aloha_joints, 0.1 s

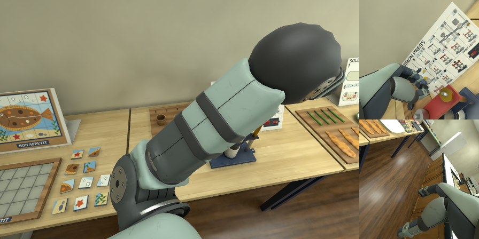R joints 167 21 31 130 52 -10 19, 444 -221 1182, 0 0 -100, 91 -42 0, 81, tips 13 -8 103, 20 86 105, 5 88 106, -9 34 55. L joints 141 -8 -10 85 32 -42 50, 563 350 1165, -1 0 -100, -22 -98 0, 7, tips 13 -30 104, 20 -49 105, 5 -50 105, -9 -36 47. Torso joints 819. Base. Head 65 46. Camera 89 73 1552, 29 63 -72, 91 -42 0
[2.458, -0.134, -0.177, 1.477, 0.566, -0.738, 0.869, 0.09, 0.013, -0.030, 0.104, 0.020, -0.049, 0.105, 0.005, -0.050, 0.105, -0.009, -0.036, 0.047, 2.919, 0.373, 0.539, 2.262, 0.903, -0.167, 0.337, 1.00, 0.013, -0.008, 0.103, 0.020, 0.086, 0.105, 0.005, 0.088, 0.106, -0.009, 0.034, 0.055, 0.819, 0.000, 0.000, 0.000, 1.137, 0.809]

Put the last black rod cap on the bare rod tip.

[2.445, -0.161, -0.142, 1.461, 0.561, -0.734, 0.882, 0.00, 0.014, -0.042, 0.100, 0.019, -0.044, 0.104, 0.005, -0.043, 0.102, -0.009, -0.036, 0.047, 2.919, 0.371, 0.541, 2.262, 0.903, -0.168, 0.338, 1.00, 0.013, -0.008, 0.103, 0.020, 0.088, 0.106, 0.005, 0.088, 0.105, -0.009, 0.033, 0.055, 0.819, 0.000, 0.000, 0.000, 1.137, 0.809]
